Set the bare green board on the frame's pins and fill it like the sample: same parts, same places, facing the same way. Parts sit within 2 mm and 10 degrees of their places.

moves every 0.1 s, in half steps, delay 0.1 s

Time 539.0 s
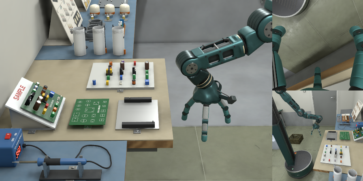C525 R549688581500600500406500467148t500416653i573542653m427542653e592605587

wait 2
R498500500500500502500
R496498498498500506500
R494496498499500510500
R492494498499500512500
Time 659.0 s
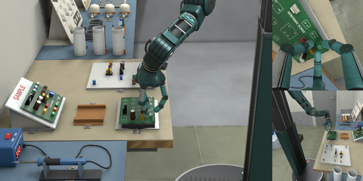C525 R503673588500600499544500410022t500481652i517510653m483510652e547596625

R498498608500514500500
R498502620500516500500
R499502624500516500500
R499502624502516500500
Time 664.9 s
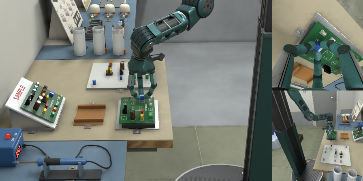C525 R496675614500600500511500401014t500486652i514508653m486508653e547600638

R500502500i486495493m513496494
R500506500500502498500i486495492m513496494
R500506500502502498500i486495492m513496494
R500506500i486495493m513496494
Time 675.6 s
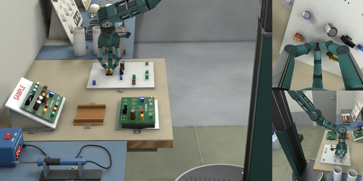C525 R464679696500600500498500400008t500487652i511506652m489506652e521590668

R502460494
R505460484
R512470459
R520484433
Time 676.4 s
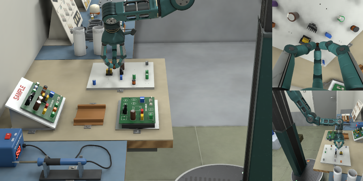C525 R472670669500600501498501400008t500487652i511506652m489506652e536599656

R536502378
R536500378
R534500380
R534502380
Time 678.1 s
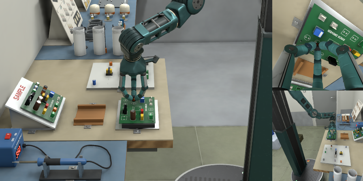C525 R489675610500600499498499400008t500487652i511506652m489506652e538595632

R500506502
R500506500
R500506500
hold
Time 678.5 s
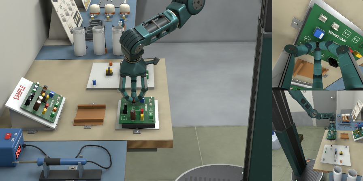C525 R489676610499600498498498400008t500487652i511506652m489506652e538595632

hold
Ri487491492m512492493
hold
Rt500508496i490493494m509494495
R500502500t500503499i497498498m503498498
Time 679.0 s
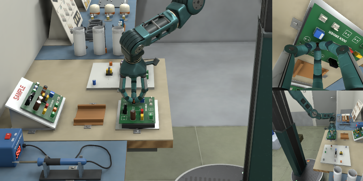C525 R489677611499600498498498400009t500487652i511506652m489506652e538595632

R500504500t500499500i501500500m499500500
Rt500499500i501501500
Rt500498500i501501500m499501500
Rt500498500i502501500m498501500
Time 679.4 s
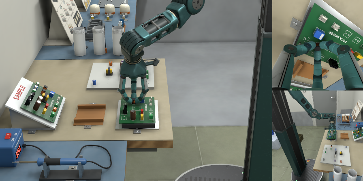C525 R489677611499600498498498400014t500485652i513507653m487508652e538595632

Rt500497500i502501500m497501500
Ri503502500
R500498500
R500486502502500498500t500499500
R500474506
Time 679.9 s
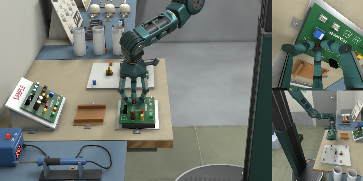C525 R489676611499600499498499400019t500482652i516509653m485509652e538595632

R501472524502496498500
R501480550502492500500
R500490580500486500500
R502496604500482500500
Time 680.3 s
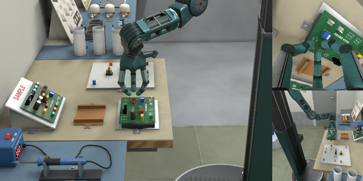C525 R489672621500600500504500400019t500482652i516509653m485509652e543600640

R500500618500480500500
R500502622500480500500
R501504624502480502500
R500504622502480502500
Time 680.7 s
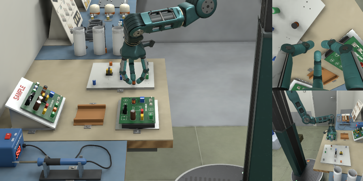C525 R489672647500600499518499402020t500482652i516509653m485509652e554604652

R500504612502480500500
R501504598502482500500
R500508572502488502500
R498512544500494502500
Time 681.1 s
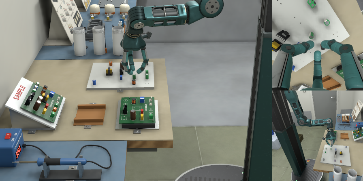C525 R490673668500600500530500405020t500482652i516509653m485509652e560606657

R499508520500496500500
hold
hold
hold
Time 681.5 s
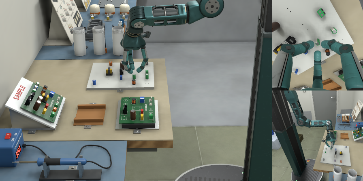C525 R489674670500600500532499405020t500482652i516509653m485509652e560606658

R500512500t500499500i501501500m499501500
R502524500
R500528500
R500524498
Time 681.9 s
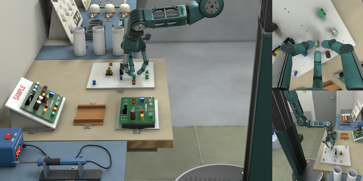C525 R490678670500600500532500405022t500481652i517510653m484509652e559606658

R500514500
R500504500
hold
hold
Rt500505500i495497500m504498500
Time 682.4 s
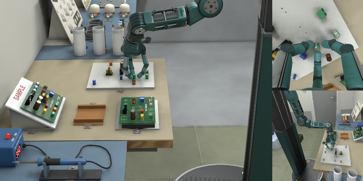C525 R490680670500600500532500405022t500481652i517510653m483510652e559606658

hold
Rt500505500i495497500m504497500
Rt500505500i495497500m505497500
Rt500505500i495497500
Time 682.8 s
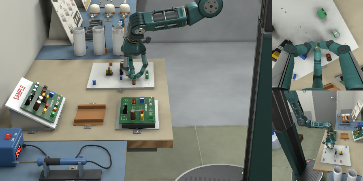C525 R490680670500600500532500405011t500487653i512507653m488507653e559606658

Rt500501500i498499499m501499499
Rt500504497i493496495m506496496
Rt500508495i488493492m511493493
Rt500511494i486492491m514492492
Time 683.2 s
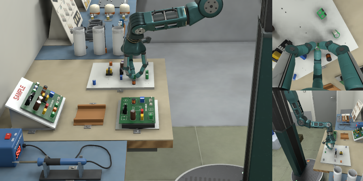C525 R490680670500600500532500405008t500488652i510506652m489506652e559606658

hold
R500502500
R500504500
hold
hold
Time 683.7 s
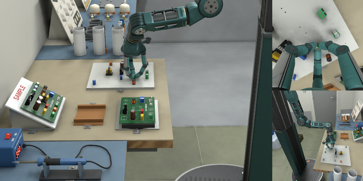C525 R490680670500600500532500405007t500488652i510506652m489506652e559606658

R500486500
R500470500
R498460496
R499460490
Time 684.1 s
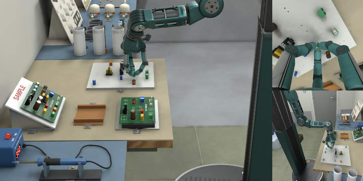C525 R489675670500600500532500405007t500488652i510506652m489506652e560606658

R496468468
R493480442
R487490415
R486496393500500500500
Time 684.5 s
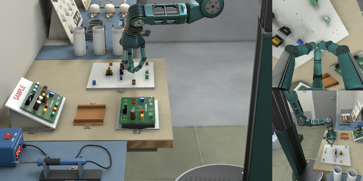C525 R488670658500600500532500405007t500488652i510506652m489506652e558605656

R486500381
R486500379
R486500379
R486500381
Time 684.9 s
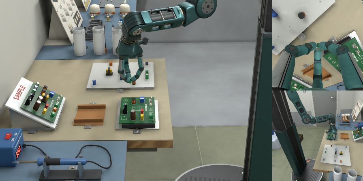C525 R485670633500600501532501405007t500488652i510506652m489506652e548603646

R486500381
R486500385
R487506403
R490512426
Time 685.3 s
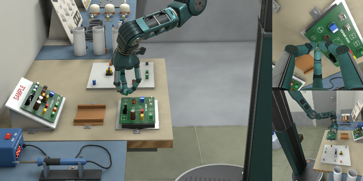C525 R482670608500600500532501405007t500488652i510506652m489506652e537595631

R496518458
R497522482
R500516496i488493493m513492492
hold
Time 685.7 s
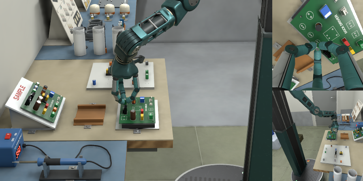C525 R481674602500600500532500405007t500488652i510506652m489506652e533590625

hold
R502504502
R502508502
R500508502
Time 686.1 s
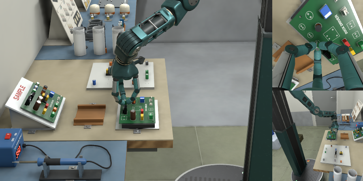C525 R482675603500600500532500405007t500488652i510506652m489506652e533590625

R498506500
R500506500
R500504500
hold
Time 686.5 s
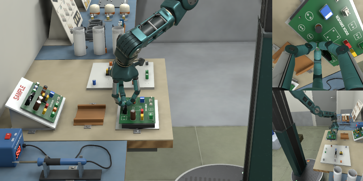C525 R481676603500600500532500405007t500488652i510506652m489506652e532589625

hold
Rm512491492
Rm512491492
Rt500508496i491494495m509493494
R500502500t500503499i497498499m503498499
R500504500t500499500i501500500m499500500
R500504500t500499500
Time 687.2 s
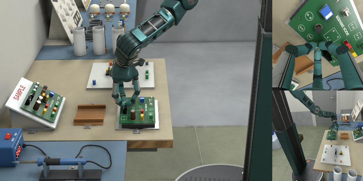C525 R482677603500600500532500405009t500488652i511506653m489507652e532589625

Rt500498499i501501499m499501499
Rt500498500i502501500m498501500
Rt500497500i503502500m497502500
Rm498501500
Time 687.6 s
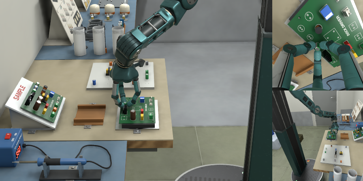C525 R482677603500600500532500405014t500485652i513508652m486508652e531589624

R500496500
R500484500t500499500
R500470502
R495468514500498500500
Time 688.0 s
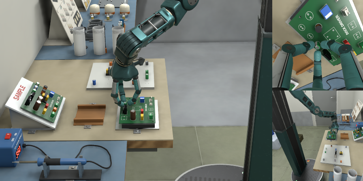C525 R481674603500600500532500405017t500483652i515508652m485509652e533591626

R486474529500496500500i501500500
R471484554500490500500
R456492576500486500500
R447500593500484500500
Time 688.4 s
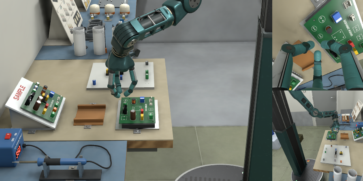C525 R476670613500600500538500408018t500483652i515509652m485509652e535594633

R441502601500482500500
R440502605500482500500
R442502605500482502500
R441502603502480502500
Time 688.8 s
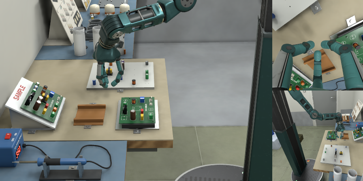C525 R463670636501600499550499414018t500483652i515509652m485509652e531595643

R443502601502480502500
R449504591500484502500
R460508574500488502500
R472514548500492502500
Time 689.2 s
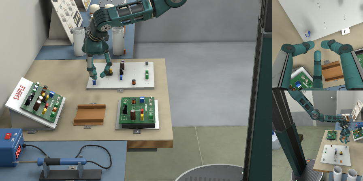C525 R452671655500600499561499420018t500483652i515509652m485509652e525593651

R485518525
R494512508502498500500
hold
R500500500
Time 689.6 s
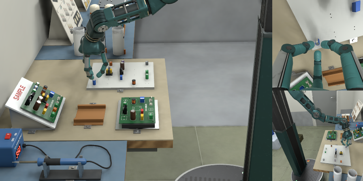C525 R450674658501600500562500422018t500483652i515509652m485509652e521590652

R500500500
hold
R500502500t500498500i501501500m498501500
R500512500
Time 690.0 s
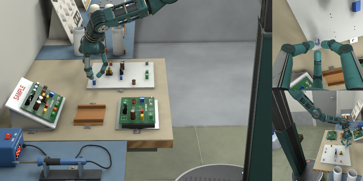C525 R450674658500600500562500422019t500482652i516509652m485509652e521590652

R500522502
R498526502
R500524500
R500512500
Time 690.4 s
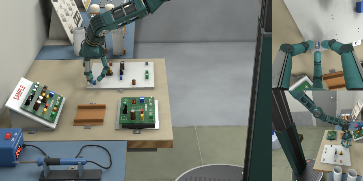C525 R450679659500600500562500422021t500481652i516509652m483510652e517587652

hold
R500500500
hold
hold
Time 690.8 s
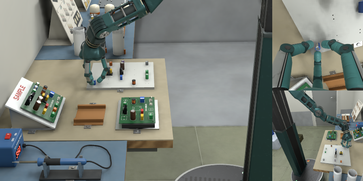C525 R450680659500600500562500422021t500481652i516509652m483510652e516587652

Rt500502500i498499500m502499500
Rt500504500i496498500m503498500
Rt500504500i496498500
Rt500504500i496497500m504498500
Rt500504500i496497500m504498500
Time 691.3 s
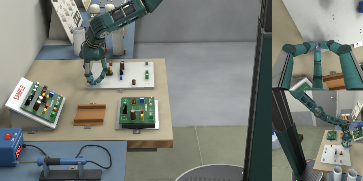C525 R450680659500600500562500422013t500485652i513507653m487508652e516587652

Rt500504500i496497500m504498500
Rt500501500i499499499m501500500
Rt500503498i494497496m505497497
Rt500507496i489494493m510494494
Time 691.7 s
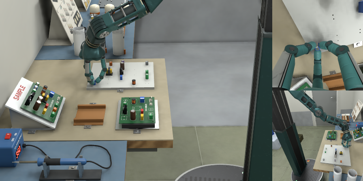C525 R450680659500600500562500422009t500487652i511506652m488507652e516587652

Rt500510495i486492492m513492492
hold
R500502500i488493493
R500504500t500509495
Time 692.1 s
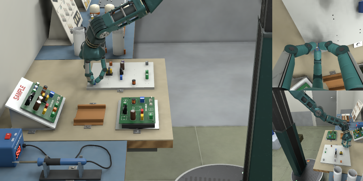C525 R450680659500600500562500422007t500488652i510506652m489506652e516586652

hold
hold
R500484500
R500466500
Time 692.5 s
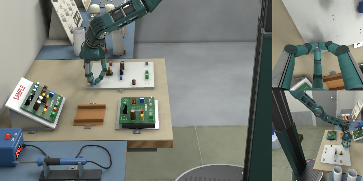C525 R450679659500600500562500422007t500488651i510506652m489506652e517587652

R502456500500504502500
R506456496500510502500
R511466483500530500500
R518480469498552498500
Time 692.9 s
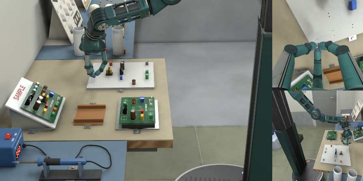C525 R452670657499600500553500416007t500488651i510506652m489506652e523592651

R524492455498576500500
R531500448500594500500
R533500444498602502500
R535498444496604504500
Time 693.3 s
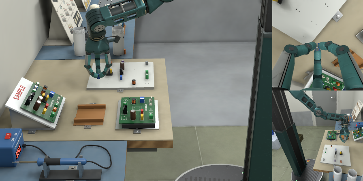C525 R457669647498600499492499400007t500488651i510506652m489506652e516586645

R537498446496602504500
R537498448494600502500
R537500446494602498500
R535500444492602496500
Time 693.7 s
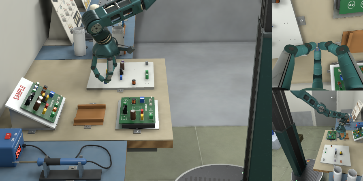C525 R465669635494600500426495433007t500488651i510506652m489506652e511579640

R533500444492602496500
R535500446494602496500
R537500444496602494500
R537500444496604492500
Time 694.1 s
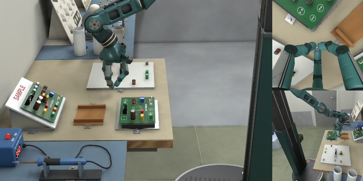C525 R473669623496600501400496502007t500488651i510506652m489506652e514583641

R533500444496604494500
R531502446498600496500
R530508452498584498500
R522514465496564500500
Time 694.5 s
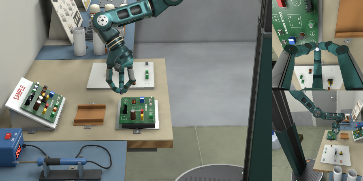C525 R480670612500600501425499566007t500488651i510506652m489506652e526592643

R513522479498538500500
R504526492498516500500
R500518498
hold
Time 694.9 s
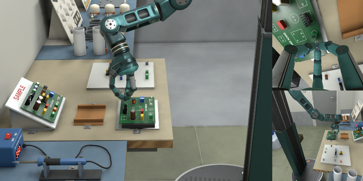C525 R481674609501600500437500578007t500488651i510506652m489506652e529594644

hold
hold
R500504502502500502500m512492492
R500508502m512492492
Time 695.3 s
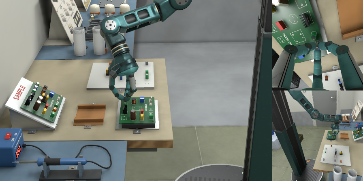C525 R481674609500600501437500578007t500488651i510506652m489506652e529594644

R500508500502500500500m512492492
R498506500m511492493
R498506500i489493493m511492493
R500504500i489493493m511492493
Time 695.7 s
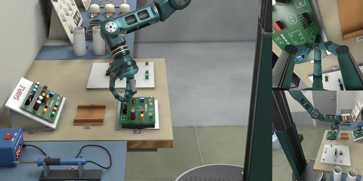C525 R481676610500600501437499578007t500488651i510506652m489506651e528593643

R500502500i489493493m511492493
Ri489493493m511492493
Rm511492493
R500500500m511492493
Rt500507497i491495495m509494495
